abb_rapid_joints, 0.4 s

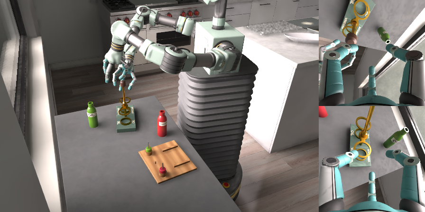R joints 105 28 -121 104 -107 19 -68, 561 27 147, 33 68 -66, 88 -47 -4, 74, tips 0 -45 147, 39 23 147, -39 22 146. L joints 105 29 -86 81 -121 108 80, 613 145 276, 26 -12 -96, 47 88 2, 74, tips 0 45 146, 39 -23 146, -39 -22 146. Torso joints 385. Base. Camera 623 1353 880, -17 -82 -55, -98 20 0
T_ROB_R: MoveAbsJ [105.3,27.5,-121.0,104.4,-106.6,18.7,-67.6], vmax, fine, tool0;
T_ROB_R: g_MoveTo 73.9;
T_ROB_R: Set_thumb [0.0,-44.8,146.7];
T_ROB_R: Set_index [39.2,22.6,146.5];
T_ROB_R: Set_middle [-38.8,22.4,146.5];
T_ROB_L: MoveAbsJ [104.8,29.4,-85.7,81.1,-121.2,107.7,80.3], vmax, fine, tool0;
T_ROB_L: g_MoveTo 74.3;
T_ROB_L: Set_thumb [0.0,45.5,146.2];
T_ROB_L: Set_index [38.7,-22.7,146.3];
T_ROB_L: Set_middle [-39.1,-22.5,146.4];
Set_torso [385.0];
Set_base [0.0,0.0,0.0];

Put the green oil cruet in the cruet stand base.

T_ROB_R: MoveAbsJ [109.5,28.4,-113.5,102.8,-80.8,28.7,-75.3], vmax, fine, tool0;
T_ROB_R: g_MoveTo 75.0;
T_ROB_R: Set_thumb [0.0,-45.5,146.7];
T_ROB_R: Set_index [39.5,23.0,146.5];
T_ROB_R: Set_middle [-38.5,22.5,146.4];
T_ROB_L: MoveAbsJ [99.3,32.7,-84.0,81.4,-122.5,87.4,51.0], vmax, fine, tool0;
T_ROB_L: g_MoveTo 75.0;
T_ROB_L: Set_thumb [0.0,45.3,145.9];
T_ROB_L: Set_index [38.9,-22.7,146.3];
T_ROB_L: Set_middle [-38.9,-22.5,146.2];
